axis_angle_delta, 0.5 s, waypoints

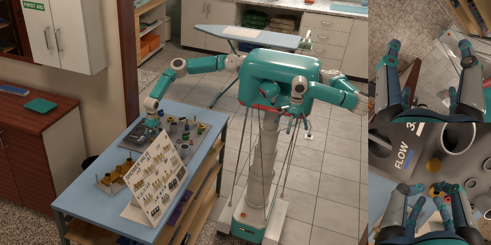R 406 -623 101, 0 -1 -100, 26 97 -1, 26, tips 0 -20 123, 20 0 123, 0 20 123, -20 0 123. L 394 140 392, 0 0 -100, 0 -100 0, 126, tips 0 73 123, 73 0 123, 0 -73 123, -73 0 123. Base. Camera 1933 230 1348, -77 -32 -55, -40 91 2

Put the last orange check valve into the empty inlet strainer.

right position: 0.2 0.0 -0.1; rotation: 0.00 1.00 0.00 0.1; gripper: 2.6; thumb: 0.0 0.0 0.0; index: 0.0 0.0 0.0; middle: 0.0 0.0 0.0; ring: 0.0 0.0 0.0
left position: 0.2 0.0 -0.1; rotation: -0.05 1.00 -0.04 0.1
base: -2.7 0.0 0.0
